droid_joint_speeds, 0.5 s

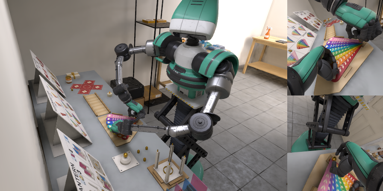R joints 78 48 -103 109 108 -64 -91, 301 -97 32, 2 0 -100, -78 63 -2, 12, tips 17 28 106, 17 66 108, 6 43 74, -10 40 66, -21 39 60. L joints 56 29 -77 80 106 -50 -47, 422 -34 12, -27 -22 -94, -19 97 -17, 0, tips 17 -38 106, 19 -56 108, 6 -43 74, -10 -40 66, -21 -39 60. Torso joints 282. Base. Camera 800 743 747, -47 -73 -49, -86 51 6

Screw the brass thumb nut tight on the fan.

[0.20, -0.67, -0.24, -0.23, -0.21, -0.84, -1.31, 0.87, 0.000, 0.000, 0.000, 0.000, 0.000, 0.000, 0.000, 0.000, 0.000, 0.000, 0.000, 0.000, 0.000, 0.000, 0.000, 0.00, 0.00, 0.00, 0.01, 0.00, 0.00, 0.01, 0.99, 0.000, 0.000, 0.000, 0.000, 0.000, 0.000, 0.000, 0.000, 0.000, 0.000, 0.000, 0.000, 0.000, 0.000, 0.000, -0.002, 0.000, 0.000, 0.000]
